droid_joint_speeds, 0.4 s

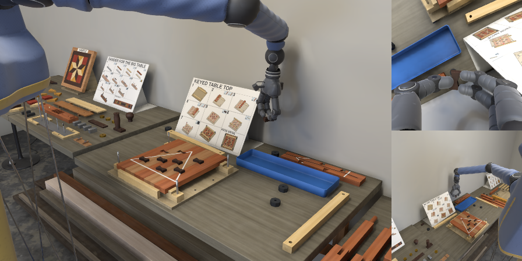R joints 70 68 -86 65 -73 2 52, 718 -793 182, 3 5 -100, 83 56 5, 10, tips 0 -18 159, 15 16 160, -15 14 160. Torso joints 900. Base. Camera -776 -992 724, 88 31 -37, 32 -95 -2

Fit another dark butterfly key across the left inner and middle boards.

[0.02, 0.15, -0.04, 0.67, -0.07, -0.15, -0.71, 1.00, 0.000, 0.000, 0.000, 0.000, 0.000, 0.000, 0.000, 0.000, 0.000, 0.000, 0.000, 0.000, 0.000]
